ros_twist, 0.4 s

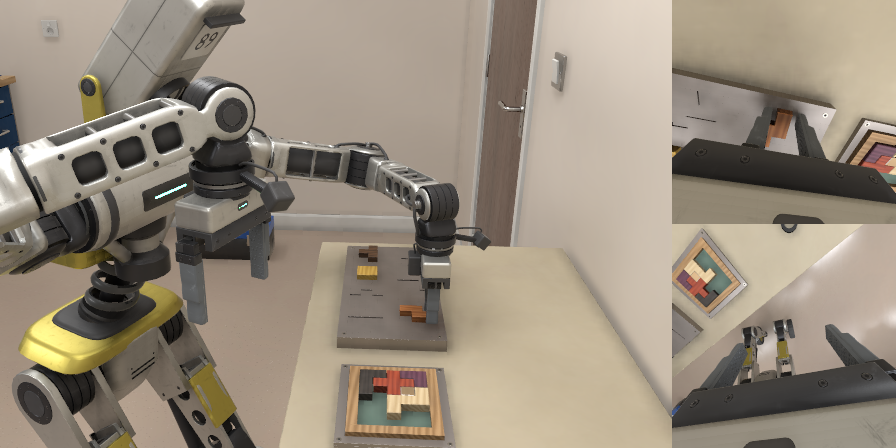R 370 -201 273, 0 0 -100, 0 -100 0, 110. L 469 251 40, 1 0 -100, 40 -92 0, 34. Base. Camera 779 -732 620, -42 83 -37, 89 46 0

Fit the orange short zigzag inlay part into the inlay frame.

right_twist: {linear: {x: 0.000, y: 0.000, z: 0.000}, angular: {x: 0.00, y: 0.00, z: 0.00}}
right_gripper: {position: 0.110}
left_twist: {linear: {x: 0.000, y: 0.000, z: 0.000}, angular: {x: 0.00, y: 0.00, z: 0.00}}
left_gripper: {position: 0.011}
cmd_vel: {linear: {x: 0.000, y: 0.000}, angular: {z: 0.000}}
